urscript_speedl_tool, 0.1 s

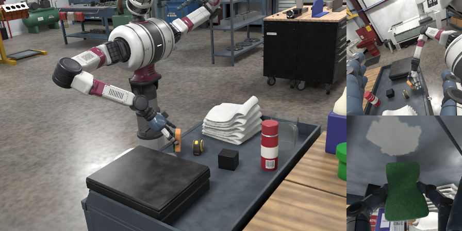R -56 731 1463, 60 80 1, -11 7 99, 39, tips 0 -30 146, 23 98 133, 0 27 148, -23 101 131. L 69 184 1852, -52 20 -83, -72 42 55, 126, tips 0 76 145, 23 -74 147, 0 -74 147, -23 -74 147. Camera 813, -3 39 92, 100 8 0

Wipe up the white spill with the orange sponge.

speedl(in_tool([0.029, 0.001, 0.025, 0.00, -0.30, 0.31]), a=5) # right
rq_move(206) # right
set_thumb([0.000, 0.000, 0.000]) # right
set_index([0.000, 0.000, 0.000]) # right
set_middle([0.000, 0.000, 0.000]) # right
set_ring([0.000, 0.000, 0.000]) # right
speedl(in_tool([0.000, 0.000, 0.000, 0.00, 0.00, 0.00]), a=5) # left
rq_move(0) # left
set_thumb([0.000, 0.000, 0.000]) # left
set_index([0.000, 0.000, 0.000]) # left
set_middle([0.000, 0.000, 0.000]) # left
set_ring([0.000, 0.000, 0.000]) # left
